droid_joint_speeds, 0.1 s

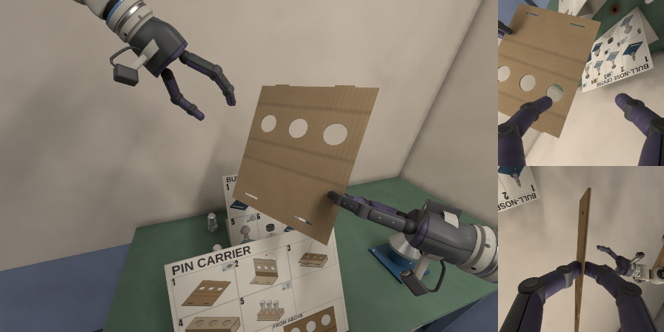R joints 107 55 -115 133 16 -5 25, 374 -32 438, 32 95 1, -85 28 45, 0, tips 0 -6 145, 0 7 145. L joints 156 39 -109 88 -70 45 58, 420 213 559, 43 -47 -77, 23 88 -41, 76, tips 0 50 146, 0 -43 147. Torso joints 583. Base. Head 19 29. Camera 102 30 629, 82 29 -49, 33 -94 0

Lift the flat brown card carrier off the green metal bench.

[-0.17, 0.05, -0.01, -0.32, 0.16, 0.53, -0.69, 1.00, 0.000, 0.000, 0.000, 0.000, 0.000, 0.000, -0.16, 0.22, 0.04, -0.19, -0.09, 0.39, 0.11, 0.54, 0.000, -0.023, 0.000, 0.000, 0.042, 0.000, 0.000, 0.000, 0.000, 0.00, 0.00, 0.00]
